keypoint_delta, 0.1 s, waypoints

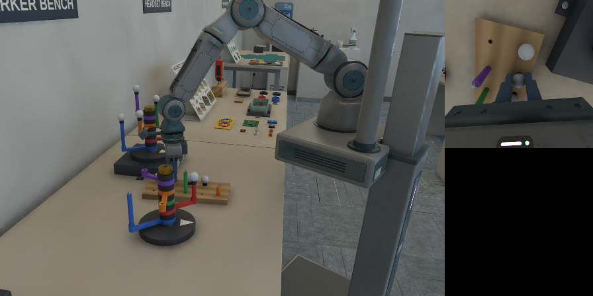R -141 519 1038, 1 100 1, -21 0 98, 22. Base. Camera 563, 1 37 93, 100 -3 0

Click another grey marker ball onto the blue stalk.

R500493500496500520504500479 B500500500
